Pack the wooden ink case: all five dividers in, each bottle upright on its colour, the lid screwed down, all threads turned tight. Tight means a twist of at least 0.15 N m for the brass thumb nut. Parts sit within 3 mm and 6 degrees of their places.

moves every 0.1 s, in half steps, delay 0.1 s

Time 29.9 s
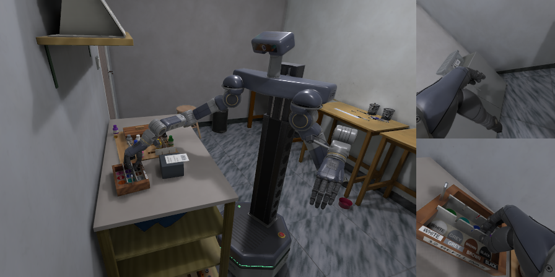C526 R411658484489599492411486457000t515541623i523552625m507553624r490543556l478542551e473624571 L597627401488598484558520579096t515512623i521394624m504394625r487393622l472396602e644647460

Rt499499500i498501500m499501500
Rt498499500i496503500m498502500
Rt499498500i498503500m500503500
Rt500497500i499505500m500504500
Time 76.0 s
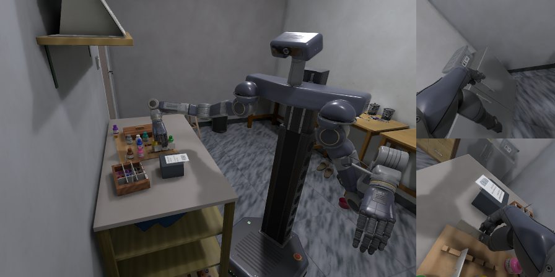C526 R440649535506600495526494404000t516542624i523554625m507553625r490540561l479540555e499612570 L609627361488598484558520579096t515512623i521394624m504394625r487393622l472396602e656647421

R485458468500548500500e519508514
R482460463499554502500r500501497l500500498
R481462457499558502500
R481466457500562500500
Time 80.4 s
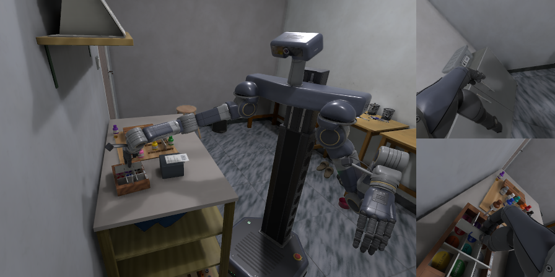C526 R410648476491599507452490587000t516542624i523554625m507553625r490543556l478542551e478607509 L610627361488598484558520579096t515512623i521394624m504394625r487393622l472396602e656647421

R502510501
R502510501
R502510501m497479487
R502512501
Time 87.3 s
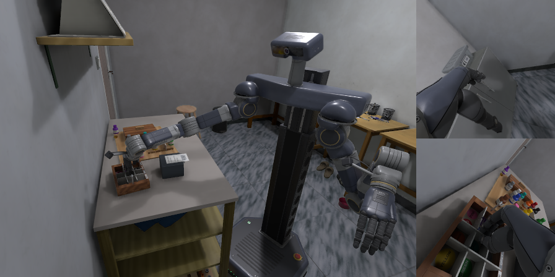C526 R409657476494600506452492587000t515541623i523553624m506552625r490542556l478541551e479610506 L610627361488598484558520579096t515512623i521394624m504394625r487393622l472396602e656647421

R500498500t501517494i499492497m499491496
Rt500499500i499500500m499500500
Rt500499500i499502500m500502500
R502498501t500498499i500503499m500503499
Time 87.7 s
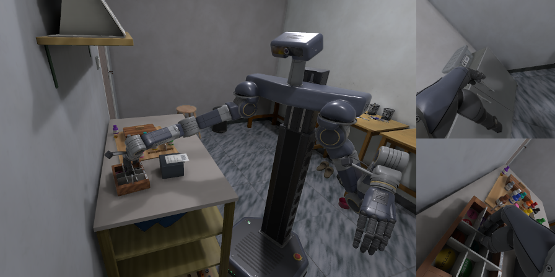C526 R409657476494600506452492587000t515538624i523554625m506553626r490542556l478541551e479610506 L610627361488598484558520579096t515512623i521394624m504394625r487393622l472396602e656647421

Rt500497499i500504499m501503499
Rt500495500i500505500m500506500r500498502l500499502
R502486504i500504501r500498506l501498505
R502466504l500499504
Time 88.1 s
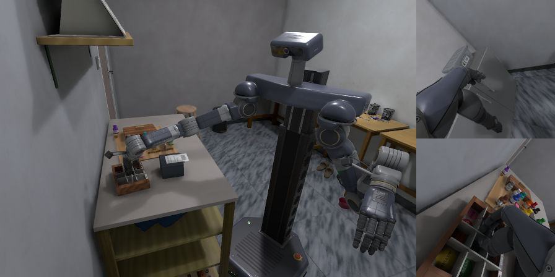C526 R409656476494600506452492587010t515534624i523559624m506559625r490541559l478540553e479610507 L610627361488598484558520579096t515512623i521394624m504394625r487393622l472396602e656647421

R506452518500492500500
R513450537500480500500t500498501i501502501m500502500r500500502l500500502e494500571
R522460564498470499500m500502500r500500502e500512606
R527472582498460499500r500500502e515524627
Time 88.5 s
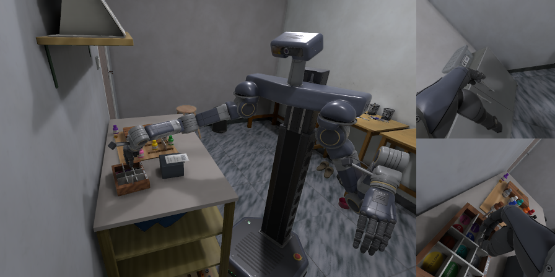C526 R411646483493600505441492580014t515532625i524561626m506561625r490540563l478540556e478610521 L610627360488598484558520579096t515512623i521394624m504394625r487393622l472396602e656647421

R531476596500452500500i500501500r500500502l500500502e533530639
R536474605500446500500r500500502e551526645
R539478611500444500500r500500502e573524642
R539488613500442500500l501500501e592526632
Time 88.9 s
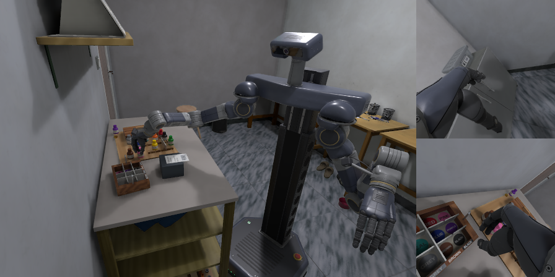C526 R418642505492600502415492551016t515532625i524562626m506562625r490540565l478540558e489616553 L609627361488598484559520579096t515512623i521394624m504394625r487393622l472396602e656647421

R539498616498442499500e606524619
R538504618500442497500
R539506616501442498500
R538508615500442500500
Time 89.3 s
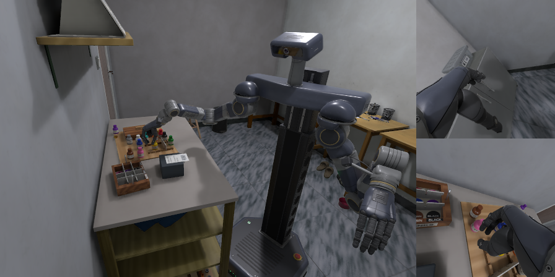C526 R426642530493600498401493510016t515532625i524562626m506562625r490540566l479540559e513622575 L610627361488598484558520579096t515512623i521394624m504394625r487393622l472396602e656647420

R535506607500446500500e588542515
R529506594500454500500e550568472
R527510582500458500500e523562462
R524512573503462500500e509538474
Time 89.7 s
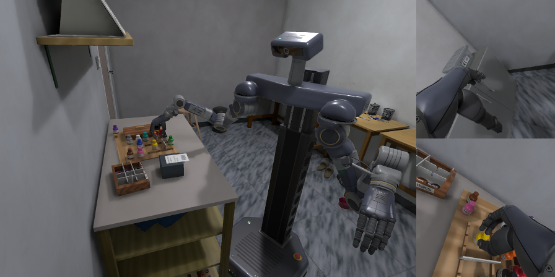C526 R432644551494600494404493474016t515532625i524562626m506562625r490540566l479540559e526633573 L610627361488598484558520579096t515512623i521394624m504394625r487393622l472396602e656647420

R521514561503468500500e502520483
R514522539501480498500e499518480
R507522519500490500500e497516482
R505512507e499510489
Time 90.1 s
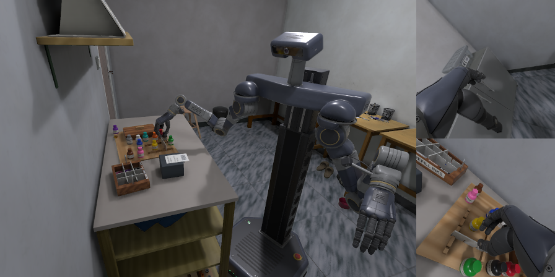C526 R435648560495600494409493459016t515532625i524562626m506562625r490540566l479540559e526637569 L610627361488598484558520579096t515512623i521394624m504394625r487393622l472396602e656647420

R503502503
hold
hold
hold
R501510498503498500500
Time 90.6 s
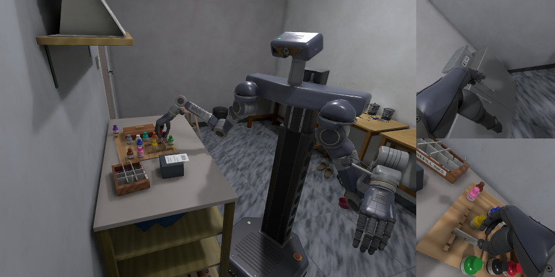C526 R435649560495600494409493459016t515532625i524562626m506562625r490540566l479540559e527638569 L609627361488598484558520579096t515512623i521394624m504394625r487393622l472396602e656647421

R501522498e499514483
R501528498e497522473
R500528500t500502500i500499500e496524470
R502526501i500498500m500498500e498520475
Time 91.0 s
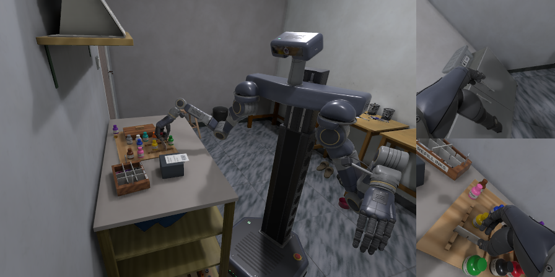C526 R435655560495600495410493458015t515532625i524562626m506562625r490540566l479540559e526642564 L609627361488598484558520579096t515512623i521394624m504394625r487393622l472396602e656647421

R503524500t500505500i500495500m500496500e500516479
R502520501t500506500i500494500m500495500e499512483
R502514501t500506500i500494500m500495500e499510486
Rt500506500i500494500m500495500
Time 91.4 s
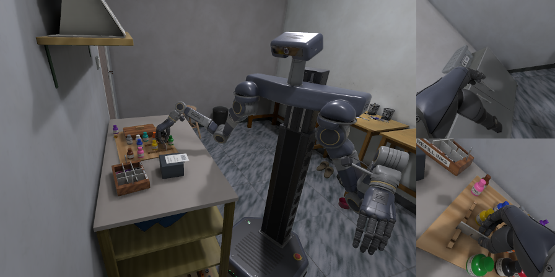C526 R435659560495600495410493458003t515538625i524556626m506557625r490540566l479540559e526645560 L609627361488598484558520579096t515512623i521394624m504394625r487393622l472396602e656647420

Rt500505500i500494500m500495500
Rt500503499i500498499m500497500
Rt502518493i497491496m500493496r500500499l500500499
Rt504534483i495484492m499487492r500500497l500500498
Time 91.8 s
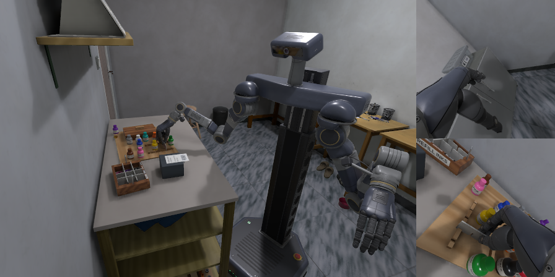C526 R435659560495600495410493458000t515539625i524552626m506553626r490540566l479540559e526645560 L610627361488598484558520579096t515512623i521394624m504394625r487393622l472396602e656647420

Rt507544473i495480489m498482488l500500497
R503496500i496480488m498483489r500500497
R503482500i496477488m498481488r500500497l501501498e490498496
R500464500t507541475r500500497l501501498e478496492
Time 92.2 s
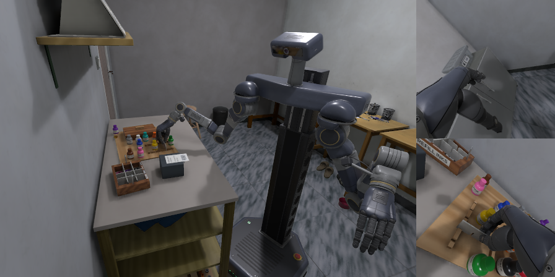C526 R436658560495600495410493458000t515542624i524553626m507553625r490540562l479540556e525645560 L609627361488598484558520579096t515512623i521394624m504394625r487393622l472396602e656647420

R498448496500502500500i494477489r500500497l501501498e468492491
R498436490500506500500e467488495
R491436474500516500500i494478489r500501497l500500498
R482442453500528500500
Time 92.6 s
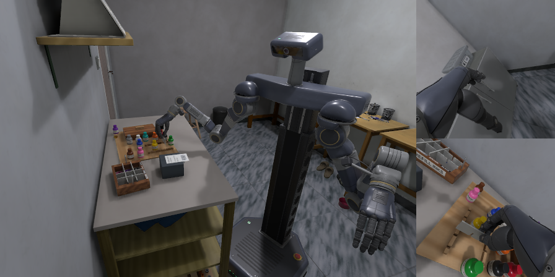C526 R434645557494600495407493463000t515542624i524553626m506553625r490540559l479541553e519643558 L609627361488598484558520579096t515512623i521394624m504394625r487393622l472396602e656647421

R474458432500538500500r500501498l500500498
R467470419500546500500
R464480410500554500500r499501499l500501499
R462484403499558502500
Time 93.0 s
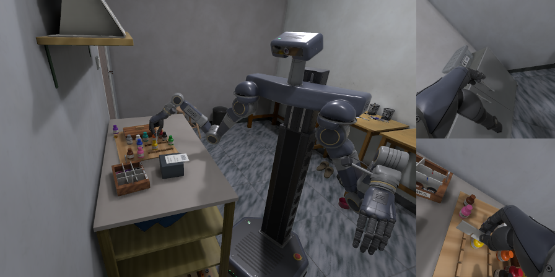C526 R427638541494600498400494496000t515542624i523553626m506553625r490541557l479541551e511642552 L609627361488598484558520579096t515512623i521394624m504394625r487393622l472396602e656647421

R460484399499558502500
R459484401500558500500i494477488r500501499e431468451
R459486404500560500500e425458443
R459486404500560500500e424452426
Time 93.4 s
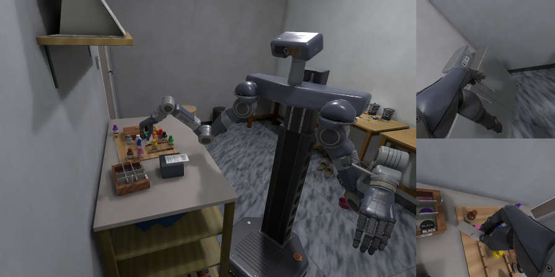C526 R418636519493600501408494539000t515542624i524552626m506553625r490542556l478542551e497636540 L609627361488598484559520579096t515512623i521394624m504394625r487393622l472396602e656647421

R459492401499560502500e428446412
R460498402500560503500e439442402
R465510409502554501500e453442398
R467520416500548500500e467442400
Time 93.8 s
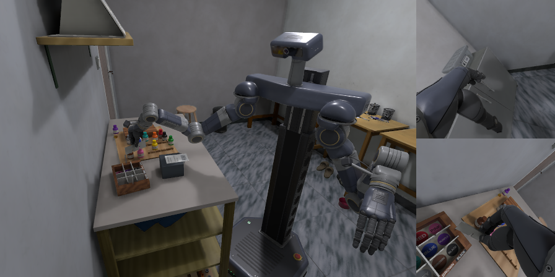C526 R410636497494600504433493574000t515542624i524552626m506553625r490543556l478542551e484624520 L609627361488598484558520579096t515512623i521394624m504394625r487393622l472396602e656647420

R472528431499542502500
R478534446499534502500
R488538468499520502500
R498536487500510500500
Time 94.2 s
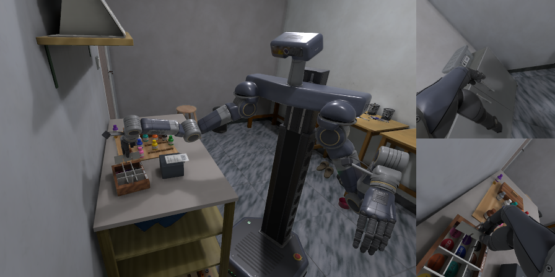C526 R405643485495600505454493588000t515542624i524552626m506553625r490543556l478542551e481614503 L610627360488598484558520579096t515512623i521394624m504394625r487393622l472396602e656647421

R500522500
hold
hold
hold
R502502501502502501500
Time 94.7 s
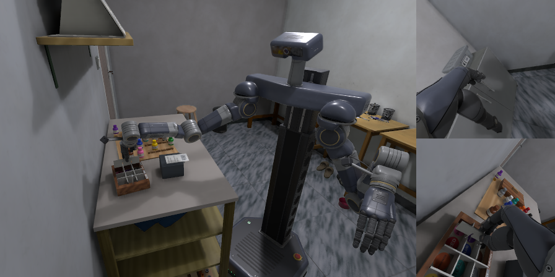C526 R404646485495600506455493589000t515542624i524552626m506553625r490543556l478542551e482614502 L610627361488598484558520579096t515512623i521394624m504394625r487393622l472396602e656648421

R502508501503504503500
R503510500506506502500
R503510500504506501500
R502508501
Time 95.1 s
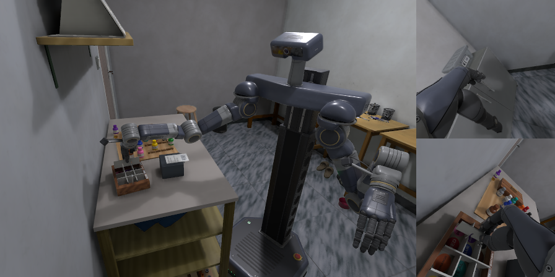C526 R405647485494599509459489590000t515542624i524552626m506553625r490543556l478542551e482614501 L610627361488598484558520579096t515512623i521394624m504394625r487393622l472396602e656647421

R502510501
R503512503
R503510503
R502510501
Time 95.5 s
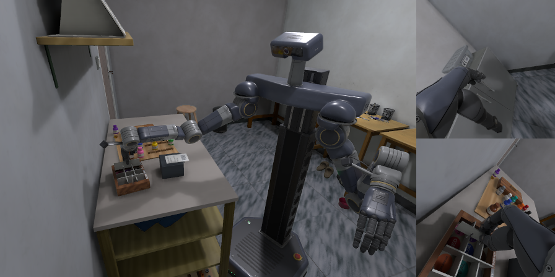C526 R405650485494599509459489591000t515542624i524552626m506553625r490543556l478542551e482615500 L610627361488598484558520579096t515512623i521394624m504394625r487393622l472396602e656647421

R502512501
R502516501
R502518501
R502518504
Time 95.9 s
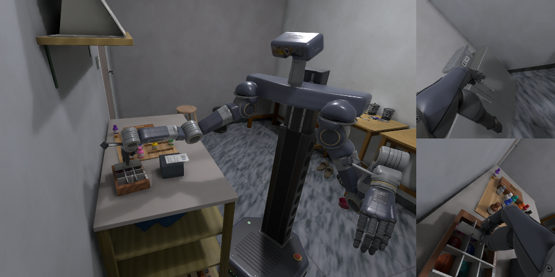C526 R404651485493599509459489591000t515542624i524552626m506554625r490543556l478542551e483615500 L610627361488598484558520579096t515512623i521394624m504394625r487393622l472396602e656648421

R502516504
R502512501
R503508500
R503508500
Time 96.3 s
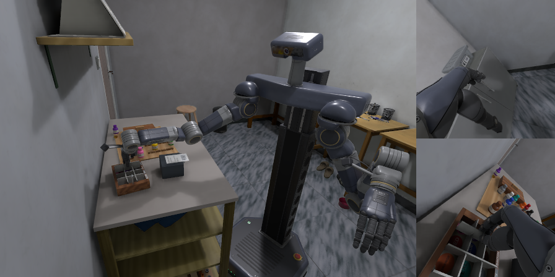C526 R404653485494599509459489591000t515542624i525552626m506554625r490543556l478542551e483615500 L610627361488598484558520579096t515512623i521394624m504394625r487393622l472396602e656648420

R503510503
R503512503t508541475
R502516501
R502518501
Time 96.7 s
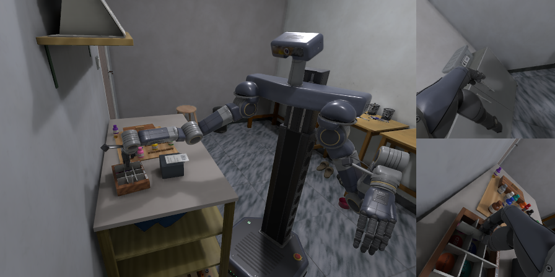C526 R404654485493599509459489591000t515542624i525552626m506554625r490543556l478542551e483616500 L610627361488598484558520579096t515512623i521394624m504394625r487393622l472396602e656647420

R502520501
R503522503
R502498501500500500500
R503496503
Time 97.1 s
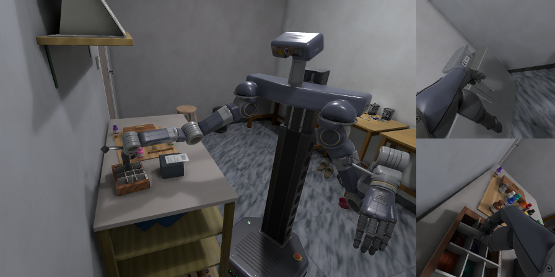C526 R404654484493599510459489591000t515542624i525552626m506553625r490543556l478542551e483616500 L610627360488598484558520579096t515512623i521394624m504394625r487393622l472396602e656648421

hold
hold
hold
hold
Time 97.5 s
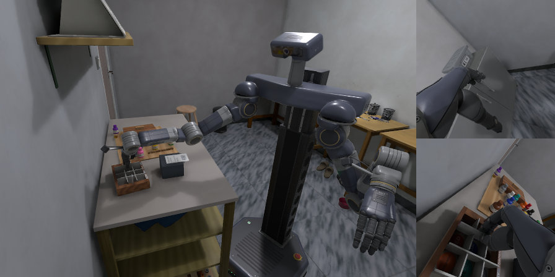C526 R404654484493599509459489591000t515542624i525552626m506553625r490543556l478542551e483616500 L610627361488598484558520579096t515512623i521394624m504394625r487393622l472396602e656647420

R502502504498502499500
R502506504497504500500
R502510504494504500500
R503514503
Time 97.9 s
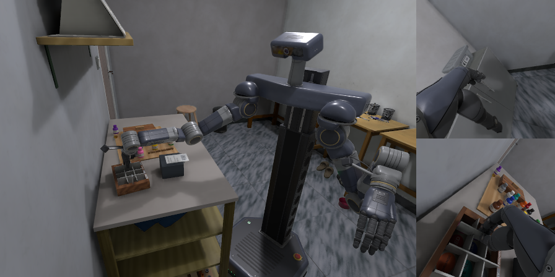C526 R404654485493599508461490591000t515542624i525552626m506553625r490543556l478542551e483616500 L610627361488598484558520579096t515512623i521394624m504394625r487393622l472396602e656647421

R503518503
R503520503
R503520503
R503516503
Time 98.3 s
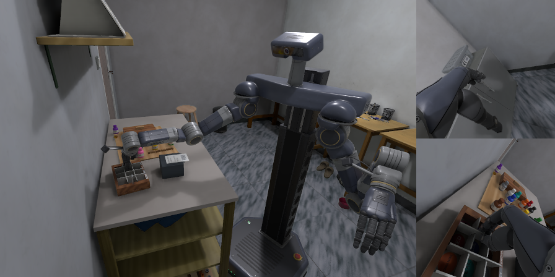C526 R405657485493600507461491592000t515542624i525552626m506553625r490543556l478542551e483617500 L610627361488598484558520579096t515512623i521394624m504394625r487393622l472396602e656647421

R503512503
hold
hold
hold
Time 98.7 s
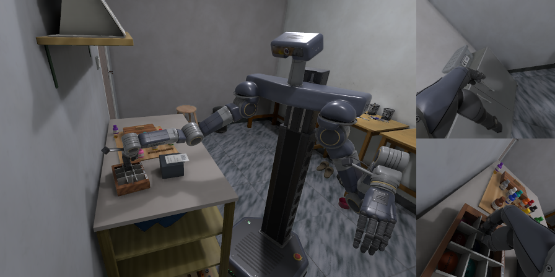C526 R405658485493600507461491592000t515542624i525552626m506553625r490543556l478542551e484617500 L610627361488598484558520579096t515512623i521394624m504394625r487393622l472396602e656647420

R502502504t505525489i496487494m499489494
R502498504t500502499i500499499m500499499
Rt500499500i500501500m500501500
Rt500498500i500502500m500502500
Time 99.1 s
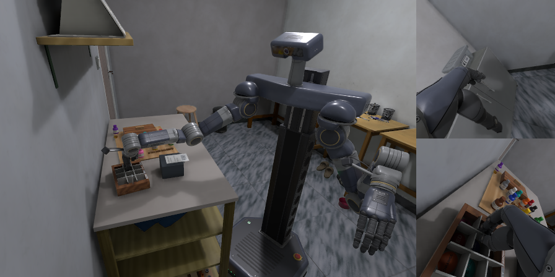C526 R405658485494600507461491592000t515540625i525553626m507555625r490543556l478542551e484617500 L610627361488598484558520579096t515512623i521394624m504394625r487393622l472396602e656647420

Rt500497500i500503500m500503500
Rt500493499i501508500m500507500r500499502l500499501
Ri499506499m500505500r500499504l501498503
R502486501t500496500m500502500r500499503l501498506
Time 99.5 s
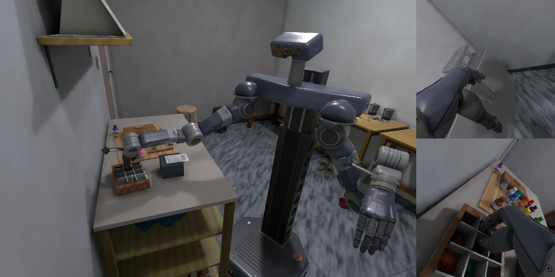C526 R405658485494600507461491592009t515535624i525559626m507560625r490542557l478541552e484617501 L610627361488598484558520579096t515512623i521394624m504394625r487393622l472396602e656647420

R502466501r500499506l500500504
R500446503l500500502
R502432504500498500500t500499500i500501500m500501500r500499505l500500502
R498434514498488499500t500491500i500510500m500510500r500500502
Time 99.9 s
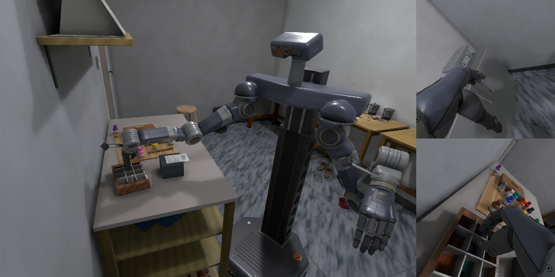C526 R405650485494600507461491592013t515532624i524561625m507560625r490540564l478540556e482614501 L610627361488598484558520579096t515512623i521394624m504394625r487393622l472396602e656647421

R494448529498476499500r500500502l500500502
R492466546498466499500
R490482555497458497500
R487494563498450496500
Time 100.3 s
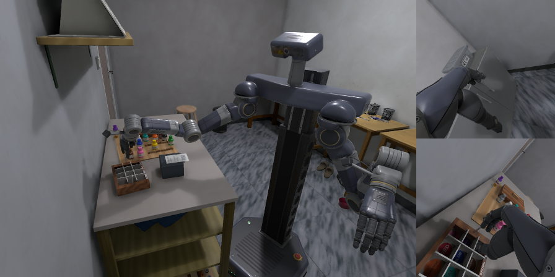C526 R403640492494600504443493582031t515524624i524571625m507570625r490540566l478540559e482619512 L610627361488598484558520579096t515512623i521394624m504394625r487393622l472396602e656647421

R486500568498446496500l501499501
R485504569498444496500e518526577
R485506569498442496500
R486508568498444496500
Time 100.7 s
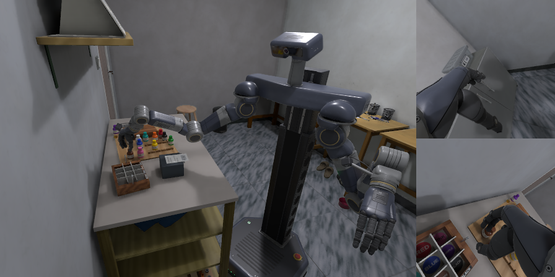C526 R399640506496600501415496553032t515523624i524571625m507570625r490540566l479539560e486625529 L609627361488598484559520579096t515512623i521394624m504394625r487393622l472396602e656647421

R486510565498448496500
R487510558500452497500
R491512550503458497500
R494514537501468498500
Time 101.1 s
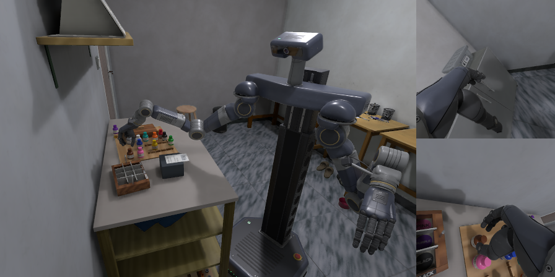C526 R396642519499600499401500517032t515523624i524571625m507570625r490540566l479539560e489627538 L609627361488598484558520579096t515512623i521394624m504394625r487393622l472396602e656647421

R496518526501480498500
R498516514501490498500
R502508504500496500500
hold
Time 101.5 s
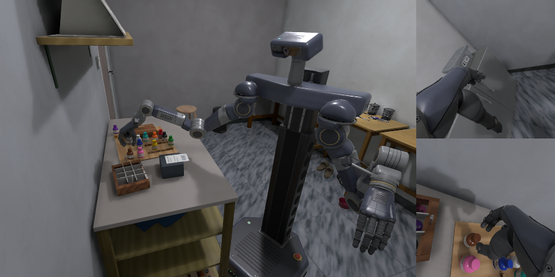C526 R395646524501600500400501503032t515523624i524571625m507570625r490540566l479539560e490627540 L609627361488598484558520579096t515512623i521394624m504394625r487393622l472396602e656647421

R503498500
hold
hold
hold
R503498500
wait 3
R501506498499498502500
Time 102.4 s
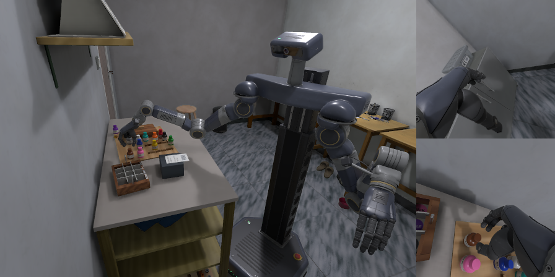C526 R395646524501600500400501504032t515523624i524571625m507570625r490540566l479539560e490627540 L609627361488598484558520579096t515512623i521394624m504394625r487393622l472396602e656647421

R501514498t500502500i500498500m499498500
R503524500t501505499i500499500
R503530500t500503500i500498500m500498500
R503526500t500504500i500497500m500496500
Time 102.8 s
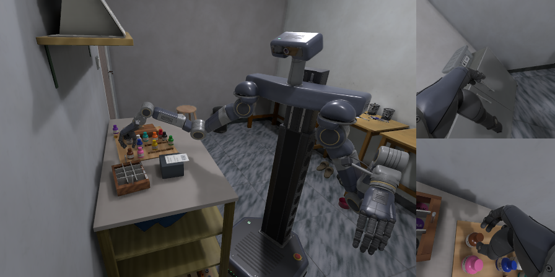C526 R395650524500600500400500503028t515526624i524570625m506569625r490540566l479539560e491630540 L609627361488598484558520579096t515512623i521394624m504394625r487393622l472396602e656647421

R502516501m500496500
R502506501t500504500i500497500m500496500
Rt500504500i500497500m500496500
Ri500497500m500496500
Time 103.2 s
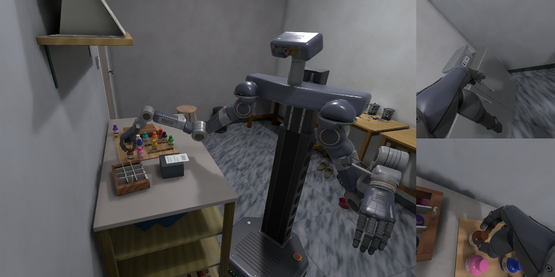C526 R395654524500600500400500503020t515530624i524566625m506564625r490540566l479539560e492631539 L609627361488598484558520579096t515512623i521394624m504394625r487393622l472396602e656647421

Rt500504500i500497500m500496500
Rt500499500i500497500m500501500
Ri500497501
Ri500496501
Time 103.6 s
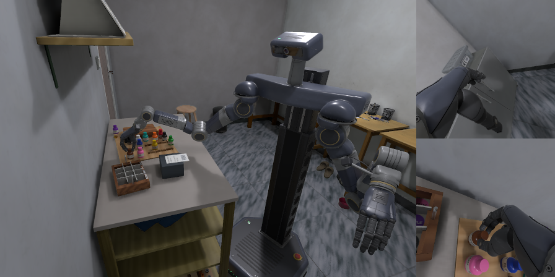C526 R395654524500600500400500503017t515530625i524562625m506564625r490540566l479539560e492631539 L609627361488598484558520579096t515512623i521394624m504394625r487393622l472396602e656647421

Ri500495500
Ri500493499
Rt500505499i499497499m500498499
Rt501511497i499497498m500496498r500500497l500500498
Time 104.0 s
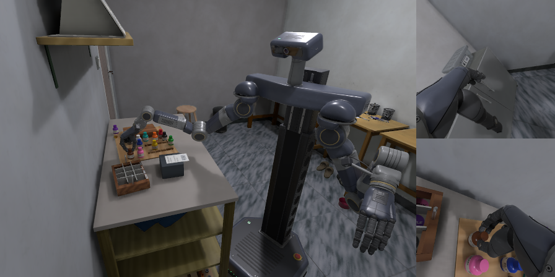C526 R395654524500600500400500503017t515529625i524558626m506564625r490540566l479539560e492631539 L609627361488598484558520579096t515512623i521394624m504394625r487393622l472396602e656647421

Rt501512497l501500497
Ri499495498m500497499r500500497
Rt501511497i499493498m500495499r500500497l501501497
Rt502512496i498492497m500494498r500500497
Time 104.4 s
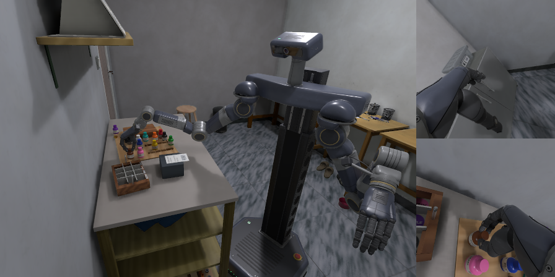C526 R395654524500600500400500503014t515532624i524559625m506563624r490540563l479539557e492631539 L609627361488598484558520579096t515512623i521394624m504394625r487393622l472396602e656647421

R502496501i498492498r500500497l500500498
R502482501t502513496r500500497l500500498
R503466497l500500498
R510456485r500501497l500501498e490486505
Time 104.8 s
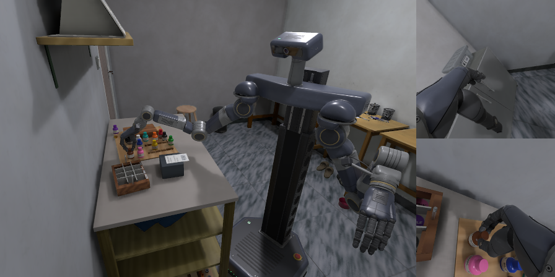C526 R395650523500600500400500503013t515532624i524559626m506562625r490540559l479540553e491629539 L609627361488598484558520579096t515512623i521394624m504394625r487393622l472396602e656647421

R519452469
R529456448
R536462431r499501499l500501499
R545470417
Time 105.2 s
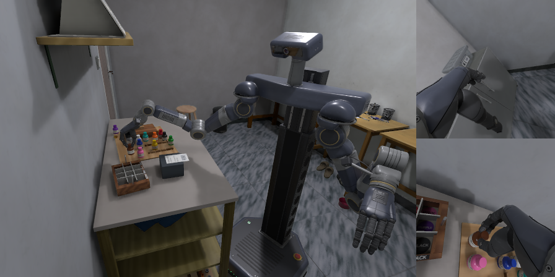C526 R400642515500600500400500503013t515532624i524559626m506562625r490541557l479541552e490629538 L609627361488598484558520579096t515512623i521394624m504394625r487393622l472396602e656647421

R550474411t502515496i499491497m499493498r500501499l500501499
R549482413t501514496i499492497m499494498r500502499
R544488419t502516495i498491497m500493497e497504473
R539496431t502517494m500492496
